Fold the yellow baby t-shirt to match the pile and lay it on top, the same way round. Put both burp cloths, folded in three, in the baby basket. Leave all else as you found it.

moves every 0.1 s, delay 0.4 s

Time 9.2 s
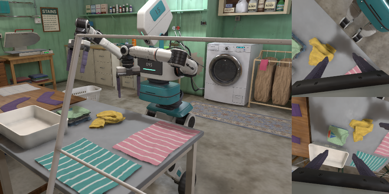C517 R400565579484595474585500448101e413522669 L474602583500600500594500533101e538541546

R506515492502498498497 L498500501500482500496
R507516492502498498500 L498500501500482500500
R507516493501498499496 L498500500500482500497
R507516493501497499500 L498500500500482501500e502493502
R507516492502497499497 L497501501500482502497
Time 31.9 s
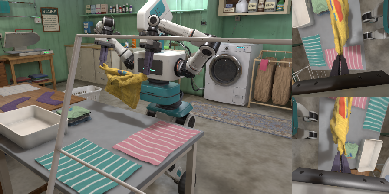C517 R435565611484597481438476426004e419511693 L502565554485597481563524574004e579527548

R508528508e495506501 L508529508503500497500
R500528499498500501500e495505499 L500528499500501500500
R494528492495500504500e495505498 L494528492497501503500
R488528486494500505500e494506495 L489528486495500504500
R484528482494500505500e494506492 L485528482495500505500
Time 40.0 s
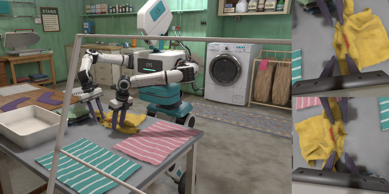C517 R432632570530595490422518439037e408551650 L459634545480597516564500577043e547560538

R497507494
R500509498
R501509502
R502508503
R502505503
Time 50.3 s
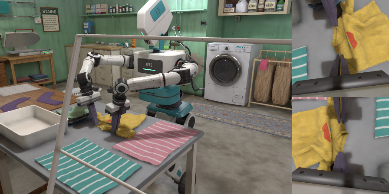C517 R428636559521597487429506430000e413556640 L456636536480596517564500577005e542563540

R496503491498497503500 L496504491
R497504493499498502500 L497504493
R498504496
L500504498
hold
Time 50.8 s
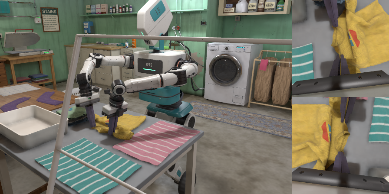C517 R425636552516598485435499424000e417557636 L453635530480596517564500577005e537564541

hold
R499501499500500501506
R499497499500500501510
R500490499
R500483500499501500520
R500483501500507501500
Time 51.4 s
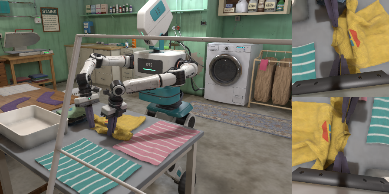C517 R424636551514598485436497423000e417557635 L452636528480596517564500577005e537565541

R499487502502513501510 L500504499
R498489505503516500500
R499491508503517500510
R498492512503517500500
R498494514503517500508
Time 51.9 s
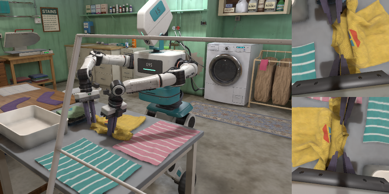C517 R424628552511598484429497430030e417552637 L452635528480596517564500577005e537565541

R498496514502515500500
R498498513502513500500
R498499510502509500500
R499500506501505500500
R499501503501503500500
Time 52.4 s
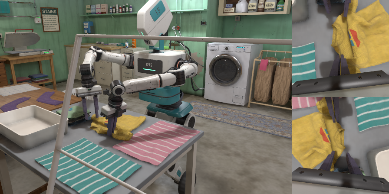C517 R423624558506599486410499456048e415545642 L452635528480596517564500577005e537565541

R499501501501501500503
hold
hold
hold
hold
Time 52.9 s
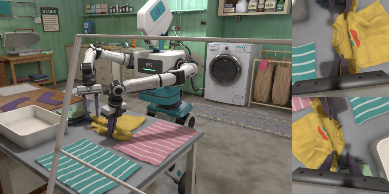C517 R423624561505599487406500466048e414543644 L452635528480597517564500577005e537565541

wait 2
R501501497500502500500
R503501494501504501495
R504503490503507501500
R505506487504511501491
R504510489504513501500
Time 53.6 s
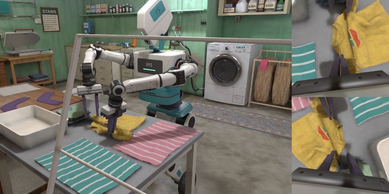C517 R423624561505599487406500466051e415543643 L452635528480597517564500577005e537565541

R503513492504512501500
R501516496503507500500e510506488
R500517499e504504495
R500513500e499505499
R500509499
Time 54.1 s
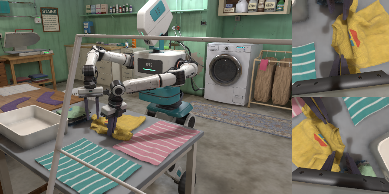C517 R425627556501600493401500483042e422547634 L452635528480597517564500577005e537565541

R500505499
hold
hold
hold
R499501500
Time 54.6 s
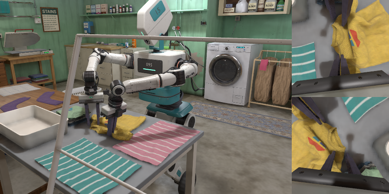C517 R425634556501600495401500487042e423549632 L452636528480597517564500577005e537564541

R499503500
R500504500
R500505500
R500505499
R500505499
R500505500
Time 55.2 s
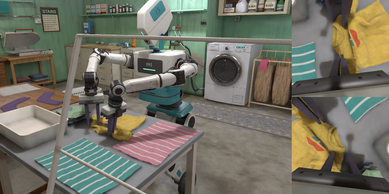C517 R425635556501600495401500487042e423550632 L452635528480597517564500577005e537564541

R500506500
R500506500500500501486
hold
R500505500
hold
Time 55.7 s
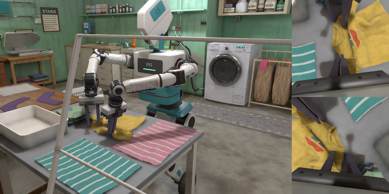C517 R425636556501600494401500487042e423550632 L452635528480597517564500577005e537564541

hold
hold
R499505500500500500490
R499504500500500500490
R498504500501500501495
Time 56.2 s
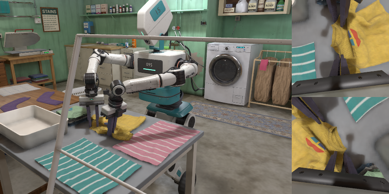C517 R426636556501600494401500487029e423550632 L452635528480596517564500577005e537565541

hold
hold
hold
hold
hold
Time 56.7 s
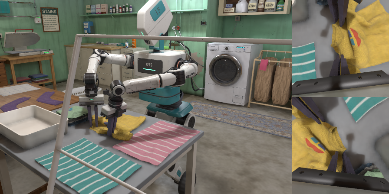C517 R426636555501600495401500487017e423550631 L452635528480596517564500577005e537565541

R498504500500500500493
R498504500500500500493
hold
R499505501
hold
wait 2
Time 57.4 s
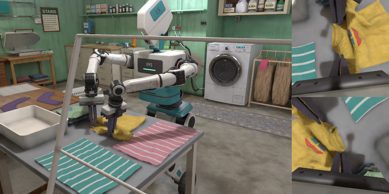C517 R426636555501600495401500487007e423550632 L452635528480596517564500577005e537565541

hold
hold
hold
R499506500
hold
hold
R499505501
hold
R499506500500500500495
hold
hold
R499505501
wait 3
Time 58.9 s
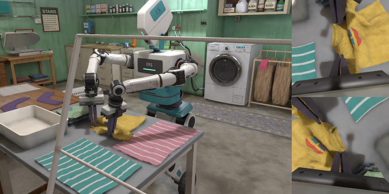C517 R426636555501600494401500487007e423550632 L452635528480597517564500577005e537565541

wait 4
R498502500 L500501499
R497497500500498500500 L500496499499500499500
R497488499498496498500 L500487499498500500495
R498478499497495497500 L500478500497500501500
R498471499496494498500 L500472499497500501500
R499467500496493499500 L500469499497500501500
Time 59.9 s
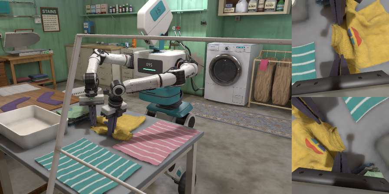C517 R425636555501600494401500487003e423550632 L452635528480597517564500577005e536564541

R500467502495493500500 L501468501496500502500
R502467502494492502500 L502468503496500503500
R502467503494492503500 L503467504496500504500
R502467503494493503500 L504467503496500504500
R502467503494493503500 L504467504496500503500
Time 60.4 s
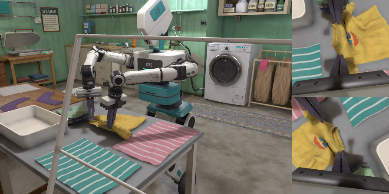C517 R424622555505599488403502476003e419543639 L452621528478597511564506577003e540556541

R503467503494492503500e499482516 L503467504496500503500
R502467502494492503500 L502467502495500504500
R500467500494493504500 L502466501495500504500
R499467499495494505500 L500466501495500504500e508482504
R498467499495494506500 L500467500495500504500e508481505
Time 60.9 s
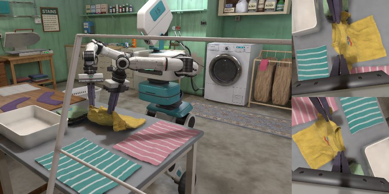C517 R426603556502597476408493462003e416533648 L454603530472596503563516576003e547547541

R498466498494494507500 L500466499495500505500e508485504
R498466498494494507500 L499466499494500505500
R499466498495494507500 L499466499494500505500
R499467499495494507500 L499466499494500505500
R498466498495495507500 L499466498494500505500
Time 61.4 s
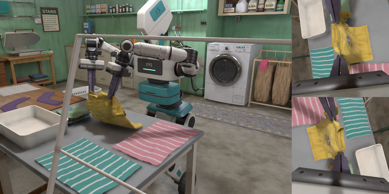C517 R425584556497594465415480452003e417525655 L455584530464593494561529574003e552538543

R497466497495497506500 L498466498495500504500
R497467496495498505500 L497467497495500504500
R496467495495498505500 L497467496495500504500
R495470495496498505500e509490501 L497469495495500504500
R496474495496499505500 L497475496496500504500
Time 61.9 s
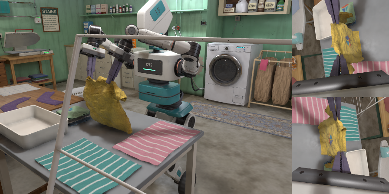C517 R425565555490588454424464447003e420519659 L454565530455588483558542570003e554531546

R497482496497499504500 L497482497497500503500
R498489498 L498489498
R498496499 L499495499
hold
R500500500
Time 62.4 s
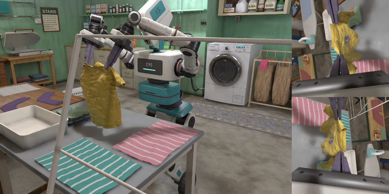C517 R423549553484583447429453448003e424515660 L452548528449583477555552566003e553526549

R500500500
hold
hold
hold
hold
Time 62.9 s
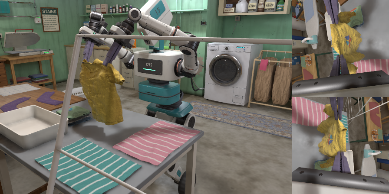C517 R422547552483583446430452448003e424515659 L452546527449583476554553565003e553525549

hold
hold
hold
hold
hold
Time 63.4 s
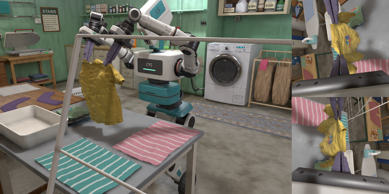C517 R422547552483583446430452448003e424515659 L452547527449583476554553565003e553525549

hold
hold
hold
hold
hold
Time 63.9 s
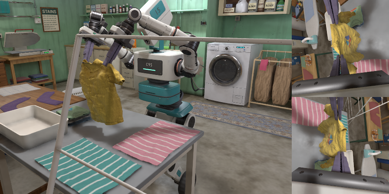C517 R422547552483583446430452448003e424515659 L452547527449583476554553565003e553525549

hold
hold
hold
hold
R500500500500498501500
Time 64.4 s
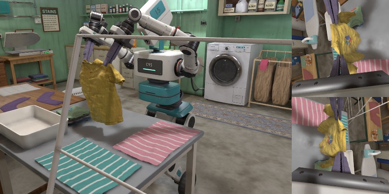C517 R422547552483583446430452448003e424515659 L452547527449583476554553565003e553525549

R500499500501496502500 L500500500500502499500
R500499500502492502500 L500499500500504498500
R500499499503489503500 L500499500500505498500
R500498500504486503500 L500498500500506497500
R501497500504484504500 L500498500500507496500
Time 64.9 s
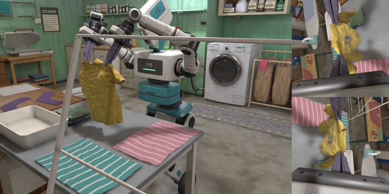C517 R422547552484583446431451446003e424515659 L452547527449583476555552565003e553525549

R500498500504484504500 L500498500501508496500
R500498500504484504500 L500498500501508496500
R501498500505484505500 L500498500501507496500
R501498500505484505500 L500499500500507497500
R500498500504486504500 L500499500500507497500
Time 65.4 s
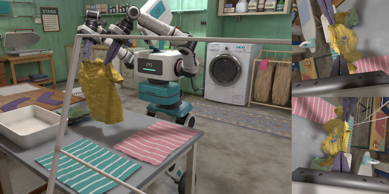C517 R422546552492585448450452428003e423518655 L452546527451586483565548559003e548525550

R500499500503488503500 L500498500501506497500
R500499500502491502500 L500499500500504498500
R500499500501495502500 L500499500500502499500
R500499500501498501500 L501499500500501499500
hold
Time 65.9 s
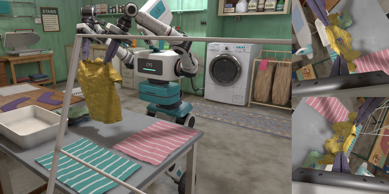C517 R423545552500589454477455414003e426519649 L452545527455589491575543550003e542525553

L500500500
hold
hold
hold
hold
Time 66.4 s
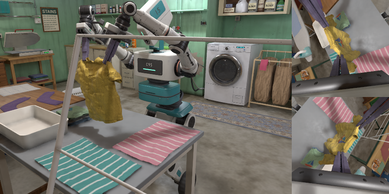C517 R423544552501590456484457411003e428520647 L452544528457590493578541548003e541525554

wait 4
L500501500
R498504501500499500500 L498504500
R495509501501499500500 L495508500500501500500
R492516502502499500500 L491515501500502499500
R490522504502499501500 L489522502500502498500
R490527505502498501500 L490528503501502497500
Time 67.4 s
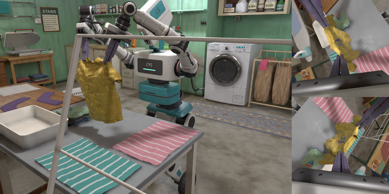C517 R422545552501590456484457411003e427520648 L452545527457590493578541548003e541525553

R494529506503498500500 L493529505
R501530509504499498500e488507509 L501529508502501497500
R508528513504500496500 L509528512504500496500
R513526519505500496500 L514526518505500496500e515507490
R517526522505500496500 L517526522505500496500
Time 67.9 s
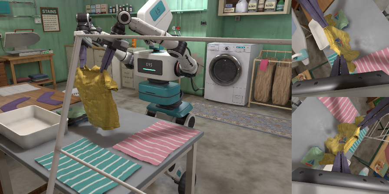C517 R418558554502591460487460409003e420525651 L447558529459591495580538546003e538530551

R519525523505500496500 L519525523505500496500
R519525523505499496500 L519525522505501496500
R517525521504499497500 L518524521504501497500
R516524520503500498500 L516524521503500497500
R516524520502500498500 L516524520502500497500
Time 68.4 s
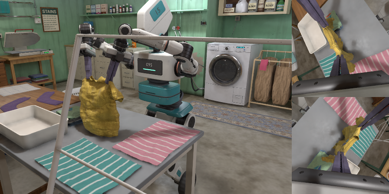C517 R425573564508594467484469406003e413528659 L454573539466594502583529548003e547535545

R516524520502500498500e493504514 L516524520502500498500
R516524520503500498500e494503513 L517524520503500498500
R516523520503500498500e494505511 L517524519503501498500
R516524520502500498500e494506511 L516524519502501498500
R516524520502500498500 L516524520502500498500
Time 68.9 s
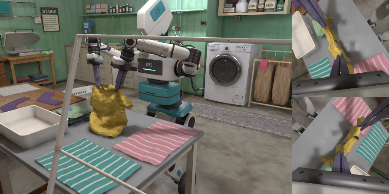C517 R434587576512595472483474405003e407531667 L463587551470595507584523550003e556541541

R516524520503502498500 L516523520502498498500
R516524520503503498500 L516523520503497498500
R515523521502504498500 L516524520503497498500e510505498
R515523521502505498500 L516524520502496498500e509503499
R516523521502506497500 L516523521502496498500
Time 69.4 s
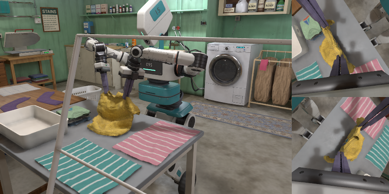C517 R443600587515596476481479404003e404535673 L472600562473596510584518551003e563546539

R515523520502506497500 L516523520503495498500
R515524519502506498500e498502504 L515523519503495498500
R516524519503506498500e499501501 L515524519502495498500
R515524519503510497500e499502500 L516524518503492498500
R514524518503514496500 L515524517504489498500
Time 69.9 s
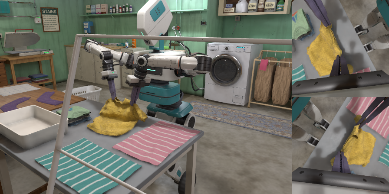C517 R452613599517596477471483406003e402538678 L481613573475596513580513559003e568549538

R513522515503514496500 L513522515503489498500
R511519512503512497500 L511519513502490499500
R507513509502509498500 L508513509502493499500
R504508506501505499500 L505507505501496499500
L502503502
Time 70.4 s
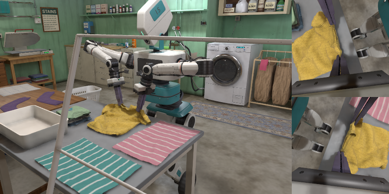C517 R460626609518596478451490413003e401539678 L489626583475596514570508571003e570553537

R501501500500501500500
L500500500501500500500
R500500500
hold
R500500500501500500510 L500500500500500500510
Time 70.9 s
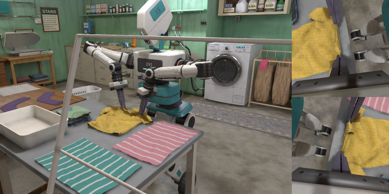C517 R462631611518596478443492418003e401540677 L491630586475596513564506576003e570555536

R500501500502501500504 L501501500500500498503
R500502501504502499511 L501503501501500496510
R501503502507503497500 L501504501503500494500
R502504502510505496512 L502504503504500491521
R505504505512505495500 L505504506506500489500
